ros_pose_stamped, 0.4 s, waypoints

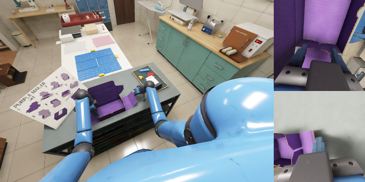R 593 -235 54, 42 39 -82, 2 -91 -42, 0. L 562 117 78, 1 -5 -100, -100 -2 -1, 72. Base. Camera 95 -31 818, 55 -25 -80, -42 -91 0
right_pose: {position: {x: 0.5928, y: -0.2346, z: 0.0537}, orientation: {x: -0.954, y: 0.034, z: -0.213, w: 0.210}}
right_gripper: {position: 0.0000}
left_pose: {position: {x: 0.5616, y: 0.1169, z: 0.0783}, orientation: {x: 0.713, y: -0.701, z: 0.020, w: 0.014}}
left_gripper: {position: 0.0721}
base: {forward: 0.0000, left: 0.0000, turn_left: 0.000}

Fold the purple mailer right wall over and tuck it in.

right_pose: {position: {x: 0.5929, y: -0.1923, z: 0.0895}, orientation: {x: -0.950, y: 0.039, z: -0.228, w: 0.211}}
right_gripper: {position: 0.0487}
left_pose: {position: {x: 0.5593, y: 0.1161, z: 0.0682}, orientation: {x: 0.713, y: -0.701, z: 0.017, w: 0.019}}
left_gripper: {position: 0.0725}
base: {forward: 0.0000, left: 0.0001, turn_left: 0.000}
